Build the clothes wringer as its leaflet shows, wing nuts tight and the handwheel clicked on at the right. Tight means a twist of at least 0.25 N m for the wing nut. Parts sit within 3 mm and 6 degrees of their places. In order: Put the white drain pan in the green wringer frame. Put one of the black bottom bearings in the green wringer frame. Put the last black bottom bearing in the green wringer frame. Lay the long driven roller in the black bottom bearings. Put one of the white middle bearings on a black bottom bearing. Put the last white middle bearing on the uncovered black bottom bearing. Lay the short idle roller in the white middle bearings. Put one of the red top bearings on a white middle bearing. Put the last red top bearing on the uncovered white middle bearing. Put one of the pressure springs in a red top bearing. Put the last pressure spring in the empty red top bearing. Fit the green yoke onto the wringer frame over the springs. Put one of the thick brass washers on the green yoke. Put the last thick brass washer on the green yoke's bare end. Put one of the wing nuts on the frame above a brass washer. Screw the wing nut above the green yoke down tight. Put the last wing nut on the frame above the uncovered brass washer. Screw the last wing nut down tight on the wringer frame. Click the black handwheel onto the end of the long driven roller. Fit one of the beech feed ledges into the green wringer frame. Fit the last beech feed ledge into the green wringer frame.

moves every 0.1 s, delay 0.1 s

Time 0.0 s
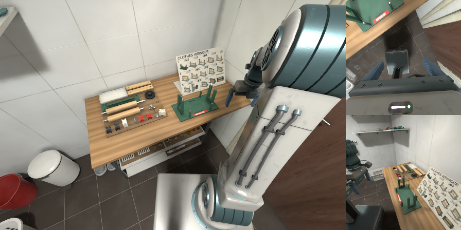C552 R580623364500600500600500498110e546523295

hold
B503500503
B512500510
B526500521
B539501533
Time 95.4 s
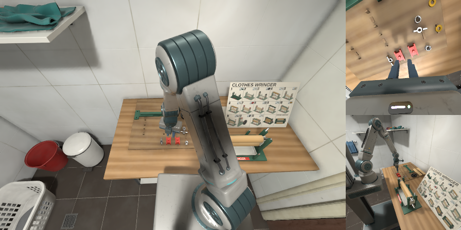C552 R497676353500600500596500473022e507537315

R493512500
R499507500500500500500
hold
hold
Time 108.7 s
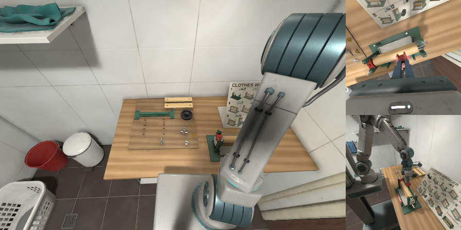C552 R609642346499600500597501476009e552527305

R543503497
R533506498
R518509499
R507510500500501500500
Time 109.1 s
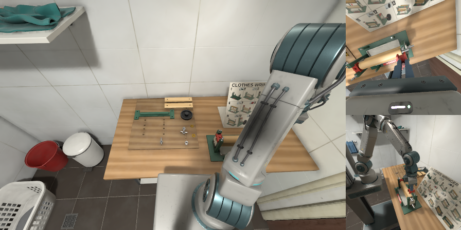C552 R626643345499600500597501476009e561532312

R500507500
hold
hold
hold
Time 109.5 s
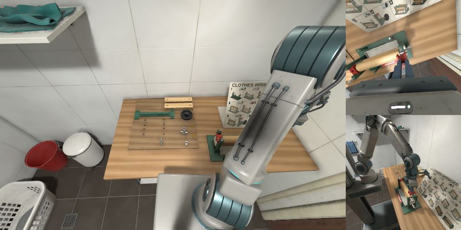C552 R626646345499600500597501476009e564534313

hold
R500509500500500499500
R500518500
R500522500
R500518500
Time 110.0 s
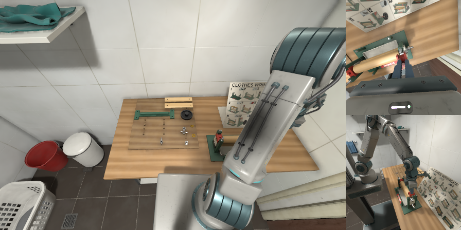C552 R626650345500600500597500476009e564535315

R499514500
R500511500
R500510500
R500511500
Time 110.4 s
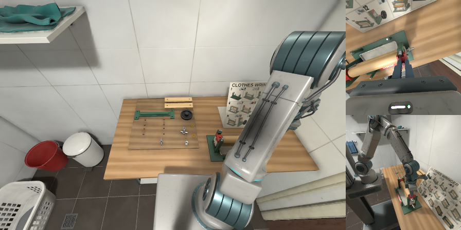C552 R626656345500600500597500476009e567537317

R500511500
R500511500
R500512500
R500512500
